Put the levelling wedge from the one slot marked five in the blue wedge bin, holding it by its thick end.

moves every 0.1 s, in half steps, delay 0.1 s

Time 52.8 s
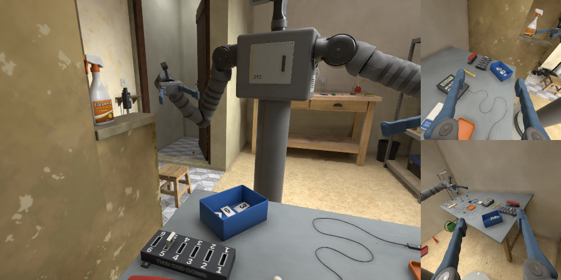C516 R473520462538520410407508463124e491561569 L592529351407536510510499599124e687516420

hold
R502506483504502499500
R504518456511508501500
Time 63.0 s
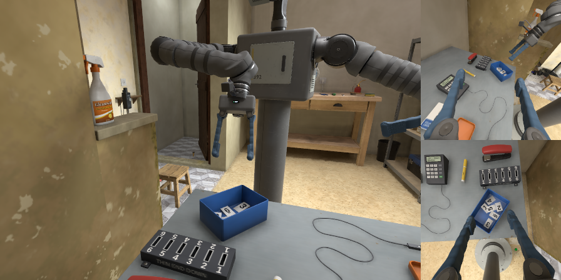C516 R515554394488590459404500527080e458478471 L592529351407536510510499599124e687516420

hold
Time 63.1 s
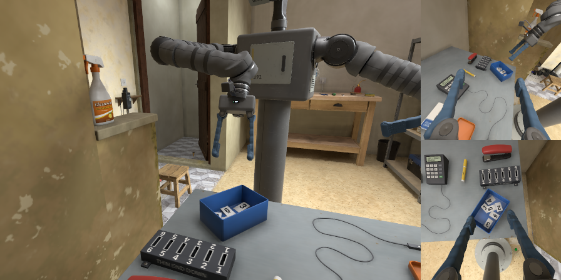C516 R515554394488590459404500527080e458478471 L592529351407536510510499599124e687516420

done
